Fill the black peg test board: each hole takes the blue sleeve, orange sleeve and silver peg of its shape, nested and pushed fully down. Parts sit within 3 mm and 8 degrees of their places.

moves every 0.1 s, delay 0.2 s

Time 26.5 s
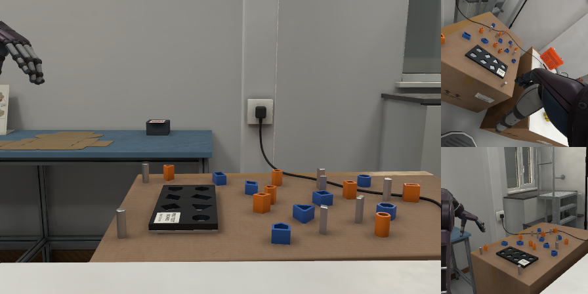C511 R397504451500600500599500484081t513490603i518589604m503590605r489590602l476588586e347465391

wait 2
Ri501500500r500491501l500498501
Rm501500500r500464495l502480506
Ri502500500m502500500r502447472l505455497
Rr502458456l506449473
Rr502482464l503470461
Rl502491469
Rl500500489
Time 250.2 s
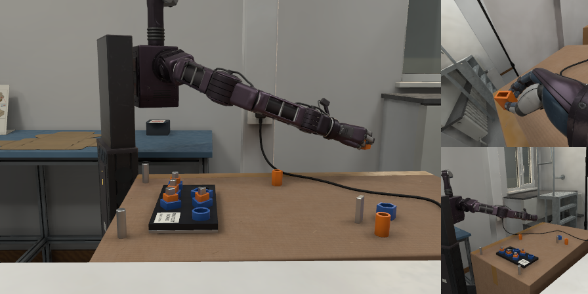C511 R607550542563543565572500430015t513525604i520552606m505552605r492536547l482535543e498511530

B471505438
B477504452
B485502467
B493501484
B497500485
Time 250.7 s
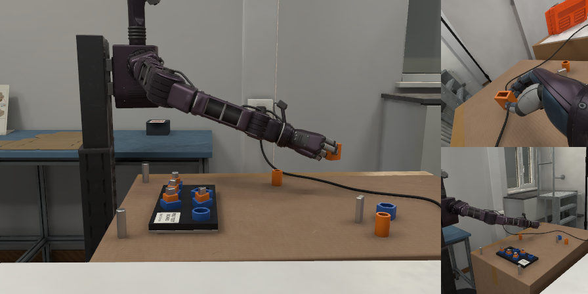C511 R569549501576542550555500416015t513525604i520552606m505552605r492536547l482535543e462511513

B496499473
B494498461
B494498464
B496499479
hold
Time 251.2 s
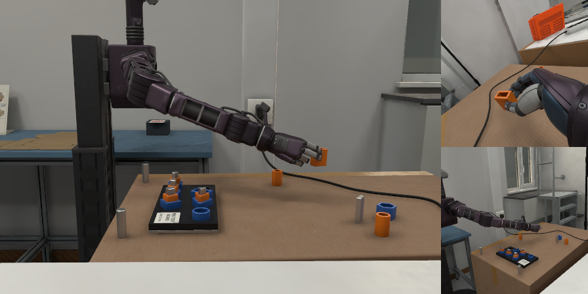C511 R556550487580543542547500412015t513525604i520552606m505552605r492536547l482535543e449511509

hold
hold
R500500500
hold
hold
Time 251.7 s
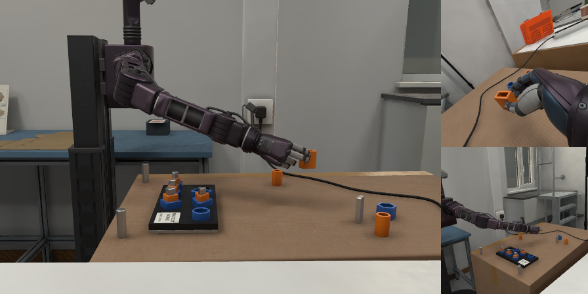C511 R549549481581543539544500410015t513525604i520552606m505552605r492536547l482535543e443511507

hold
R501499510500497500500
R503499520500494500500
R505499533500489500500
R506500541500487500500
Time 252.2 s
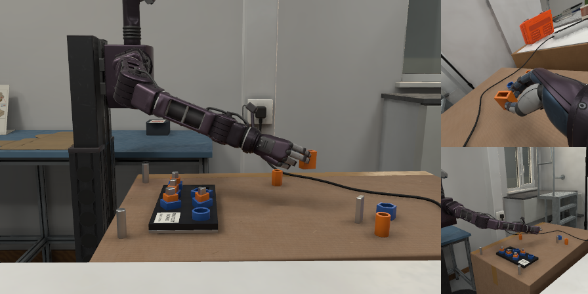C511 R549550482581542540544500410015t513525604i520552606m505552605r492536547l482535543e444511507

R507504547500484500500
R508510549500483500500e509506504
R507522544500482500500e514513507
R506532535500483500500
R504540522500485500500
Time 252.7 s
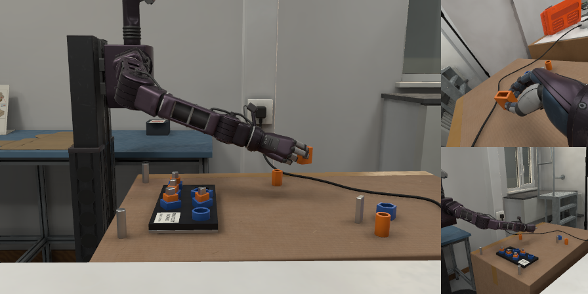C511 R552551501571543556562500422015t513525604i520552606m505552605r492536547l482535543e445512507

R502540511500488500500
R500532504500493500500
R499522502
R499511501
hold
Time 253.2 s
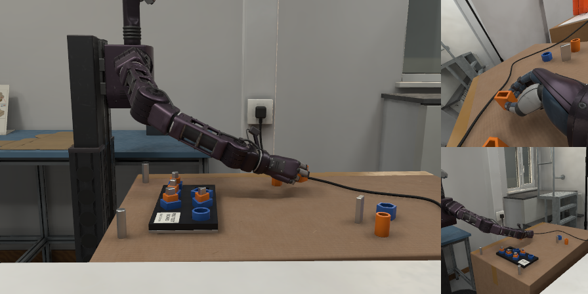C511 R554568511557542571578500437015t513525604i520552606m505552605r492536547l482535543e453523514

hold
hold
R500502500502500499500
R499505500503500497500
R499506500503500497500
R499504501
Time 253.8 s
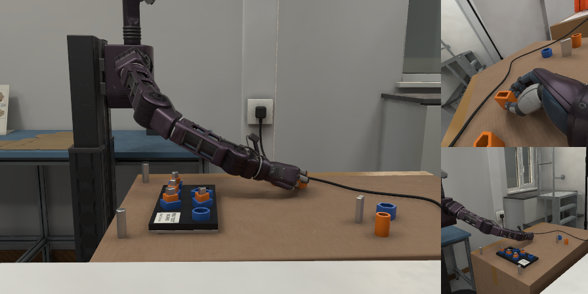C511 R554571510557542571578500438015t513525604i520552606m505552605r492536547l482535543e454525515

hold
R499500501
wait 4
Rt501511497i499494498m500496499
Rt500504499i500498499m500498499
Rt500499500i500501500m500501500
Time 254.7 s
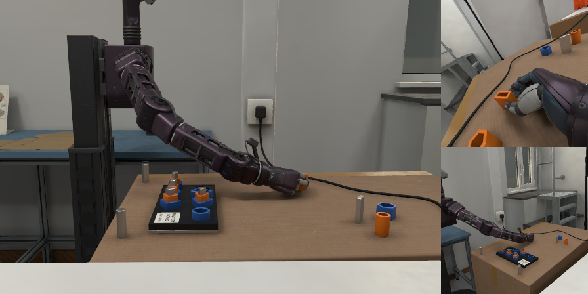C511 R554573510558539572578500438015t513525604i520552606m505552605r492536547l482535543e455528517

Rt500497500i500503500m500503500
Rt500495500i500505500m500505500
Rt500484500i500516500m500515500r500500503l501498502
Rt500488500i500513500m500513500r500499503l501498503
Rt500493500r500498506l500499504
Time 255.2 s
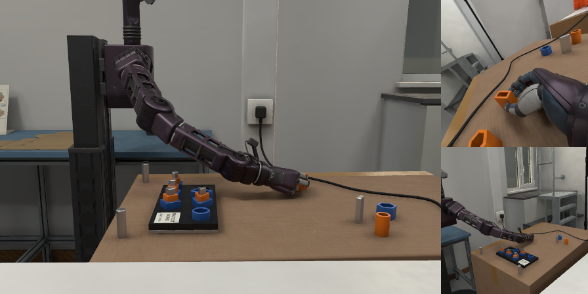C511 R554573510558539572578500438022t513521604i520556606m505556605r492536547l482535543e455528517

Rr500500503
Rr500500503l500500502
R499498501r500499502
R499489502r500499503l500500501
R499476502l500500501
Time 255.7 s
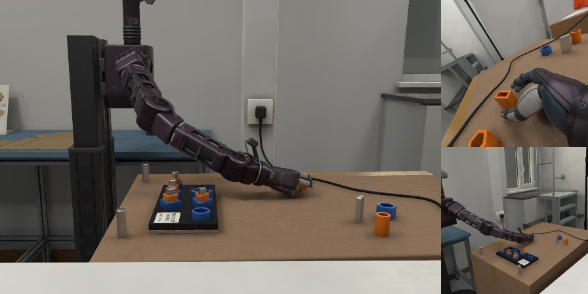C511 R554573510558539572578500438046t512510605i520569606m505569605r492535553l482533547e455528517

R498461501l500500501
R496450502l501500502
R488445506
R479448511
R475461514
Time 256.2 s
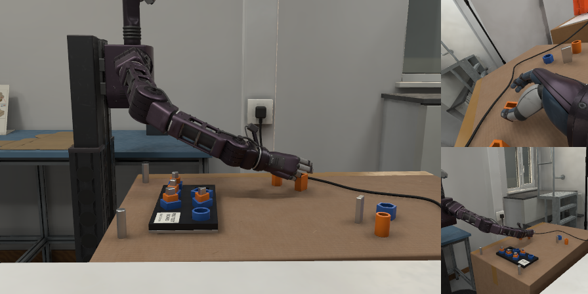C511 R553558511558539572578500437046t512510605i520569606m505569605r492534556l482533550e448515509

R477473514
R480482513
R481485512
R482487512
R485489510
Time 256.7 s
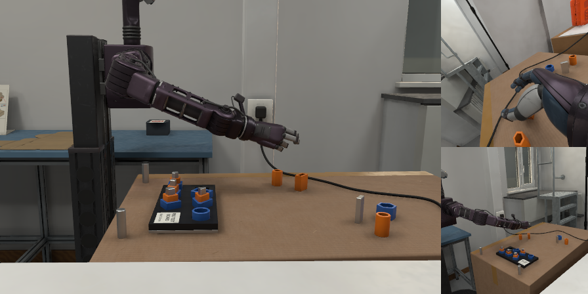C511 R544543516558539572578500437046t512510605i520569606m505569605r492534556l483533550e439503505

R491493505e498483500
Re497494500
hold
hold
hold
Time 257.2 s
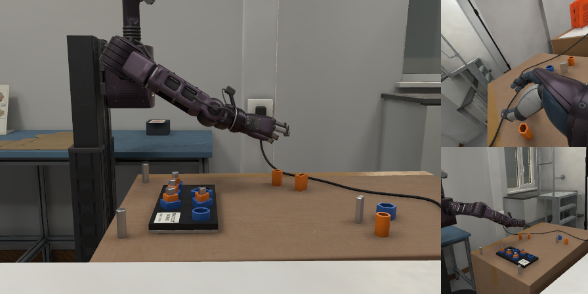C511 R539539519558539572578500438046t512510605i520569606m505569605r492534556l483533550e438491504

R499499502
hold
R500499501499500500500
R502500498496501501500
R503500496492502502500
R504501494488502503500e497506499
R505501492485502504500
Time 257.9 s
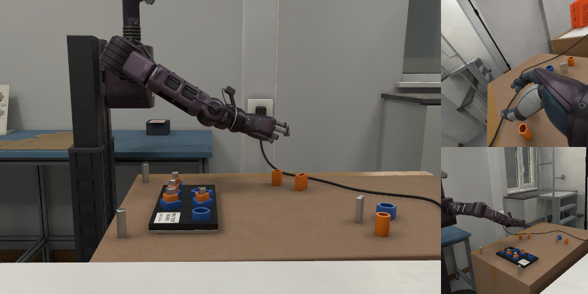C511 R539539518558540571578499438046t512510605i520569606m505569605r492534556l483533550e438491504

R506501491483502506500
R506501490480502508500
R505500491479501509500
R504499491478499510500
R502498492477497512500
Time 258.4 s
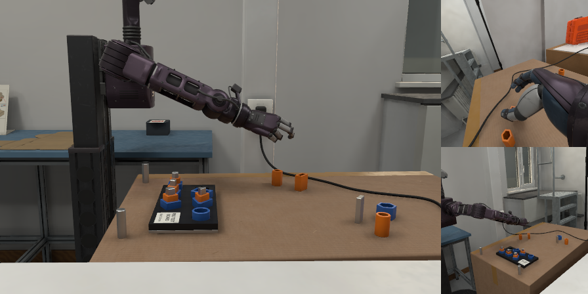C511 R541541513555560557577490436046t512510605i520569606m505569605r492534556l483533550e437493504

R500496494477495514500
R498492497477493515500e506511501
R496490498479492516500
R494488500480490516500
R493487500482489515500
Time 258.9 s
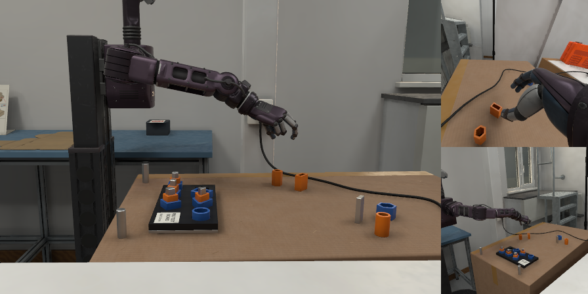C511 R542540509538586533583485446046t512510605i520569606m505569605r492534556l483533550e439496504

R492485501483489514500e511503502
R491485501485490513500
R490485501488491512500
R491488502491492510500
R493488501493494507500e506495500
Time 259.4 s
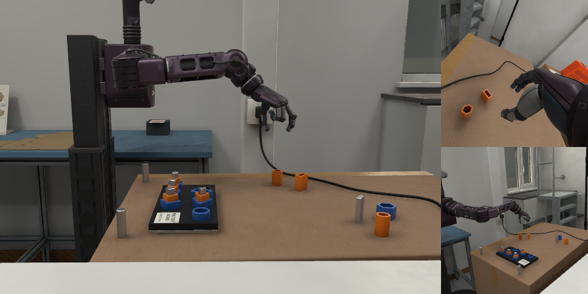C511 R538534507512599510593492464046t512510605i520569606m505569605r492534556l483533550e443500505

R495492501495495505500
hold
hold
hold
hold
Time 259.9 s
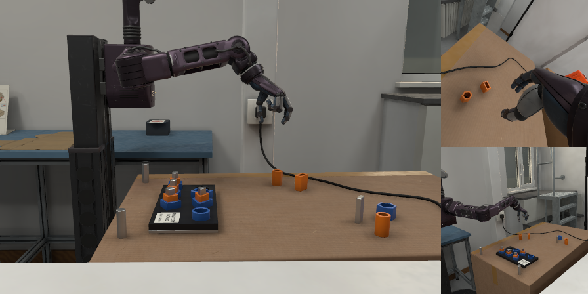C511 R534530507500600501596500473046t512510605i520569606m505569605r492534556l483533550e446499506

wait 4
R509500504500503500500t500502500i500499500m500499500
R520502507500506500500t500507500i500497500m500497500r500500499l500500499
R534507512500510500500t500501500i500499500m500499500r499500500l500499500
R542514514499513500500e546519521
R543526515499515500500e545519524
R538536513499516500500e538518524
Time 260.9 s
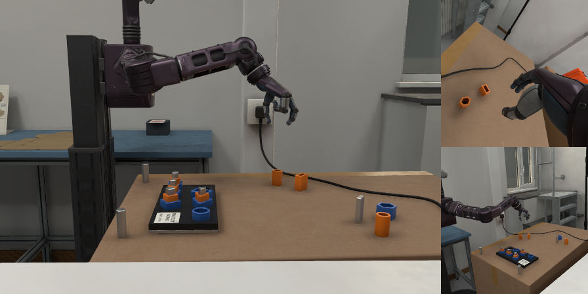C511 R540531509500600501594500467041t513514605i520567606m505567605r492534555l482533550e453503508

R527547510499516500500
R517552506499516499500r501500500
R507552503499515499500
R501547502499513499500
R499536501500509500500l500501500
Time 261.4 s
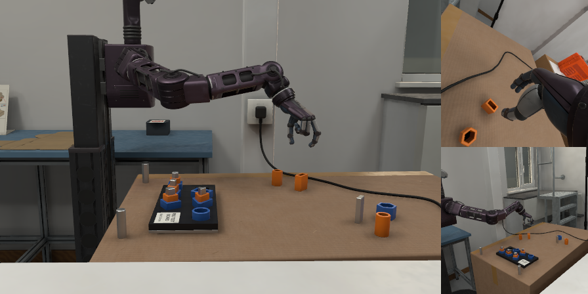C511 R556549513499600501583501445043t512511605i520567606m505567605r491534556l482532550e469513519

R499526501500506500500
R499513501
hold
hold
hold
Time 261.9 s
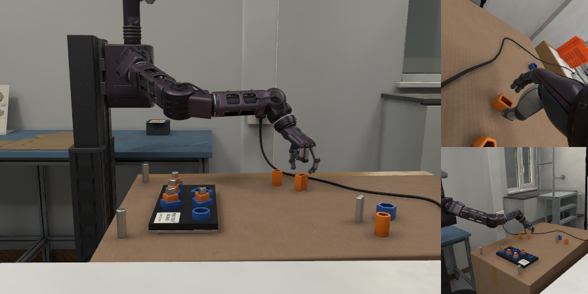C511 R557565514500600500575501434044t512511605i520567606m505567605r492534556l482533550e471520522

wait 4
R499498500
hold
hold
hold
R499506501t500505500i500495500m500495500
R499511501
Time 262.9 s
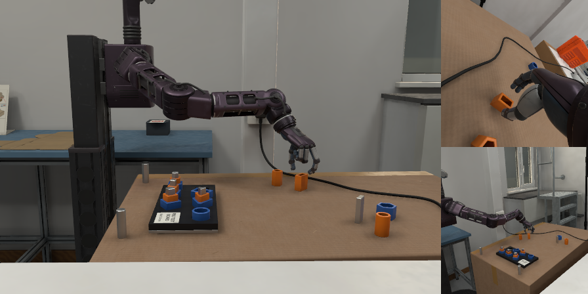C511 R557565513500600500575500434044t512511605i520567606m505567605r492534556l482533550e471520522

R499514501t500505500i500495500m500495500
R499511501t500504500i500494500m500495500
R499507501t500504500i500494500m500495500
Rt500504500i500494500m500495500
Rt500505500i500494500m500495500
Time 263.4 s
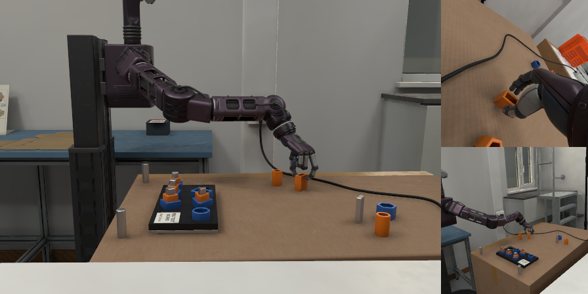C511 R557570514500600500575501434030t513517605i520560606m505560605r492534556l482533550e471521523

R499499501t500505500i500494500m500495500
Rt500505500i500494500m500495500
Rt500505500i500494500m500495500
Rt500502499i500497499m500499499
Rt501507498i499496498m500498499r500500499l500500499
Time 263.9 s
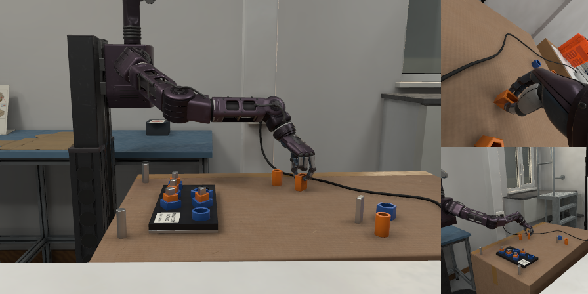C511 R557570514500600500575500434017t512523605i520552606m505553606r492534556l482533550e471522523

Rt501512497i499495498m500496498r500500498l500500498
Rr500500497
R499493501499499500500t501510497l501500498
R499482501499497500500r500500498l501500498
R496467504500493500500t501509498r500500498
